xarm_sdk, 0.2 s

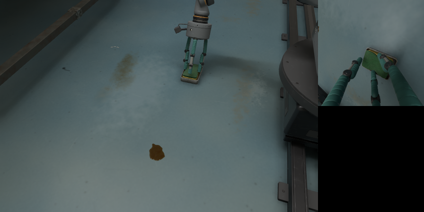R 537 -124 51, 0 41 -91, 87 -46 -20, 58. Camera 371 770 756, 24 -65 -72, -95 -32 -2
arm.set_servo_cartesian([536.6, -124.3, 50.7, -167.6, -20.8, 57.8])
arm.set_gripper_position(383)

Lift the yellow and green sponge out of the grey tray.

arm.set_servo_cartesian([536.6, -124.3, 49.7, -167.6, -20.8, 57.8])
arm.set_gripper_position(317)
